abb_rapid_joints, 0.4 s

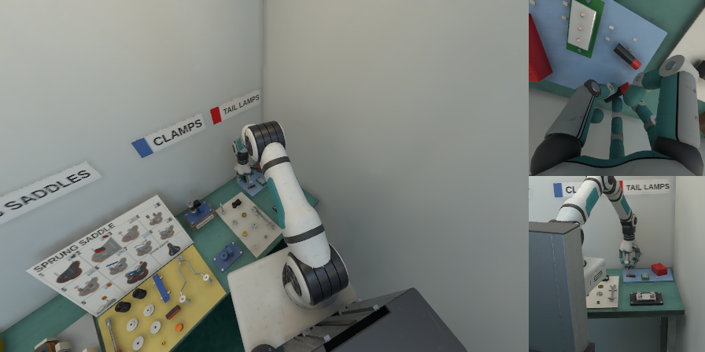R joints 0 57 79 0 44 -81, 691 -1 907, 0 0 -100, 16 99 0, 16, tips 0 -12 147, 26 -9 108, 11 15 148, -10 15 148, -26 -9 109. Torso joints 795. Base. Camera 15 157 1737, 60 -25 -76, -39 -92 0
MoveAbsJ [0.2,57.0,78.5,0.0,44.2,-80.9], vmax, fine, tool0;
g_MoveTo 16.5;
Set_thumb [0.0,-11.9,146.6];
Set_index [25.8,-8.7,108.3];
Set_middle [10.5,15.4,148.3];
Set_ring [-10.3,15.0,148.1];
Set_little [-25.7,-8.8,108.6];
Set_torso [794.9];
Set_base [0.0,0.0,0.0];

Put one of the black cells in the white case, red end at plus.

MoveAbsJ [1.6,51.5,84.7,-0.1,43.6,-77.6], vmax, fine, tool0;
g_MoveTo 1.5;
Set_thumb [0.0,-9.6,145.6];
Set_index [26.3,-8.6,108.2];
Set_middle [10.2,13.4,146.9];
Set_ring [-10.1,13.2,146.8];
Set_little [-25.6,-8.3,108.9];
Set_base [-0.1,0.3,0.0];
